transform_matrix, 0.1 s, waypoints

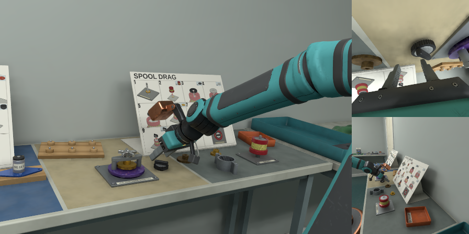R 552 93 28, 65 27 -71, -38 92 0, 53. Camera -346 477 376, 88 -42 -22, -41 -91 10
matrix: -0.658 -0.381 0.650 0.552 -0.271 0.924 0.269 0.093 -0.703 0.001 -0.711 0.028; gripper: 0.053

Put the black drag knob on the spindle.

matrix: -0.650 -0.383 0.656 0.551 -0.269 0.924 0.273 0.093 -0.711 0.001 -0.703 0.019
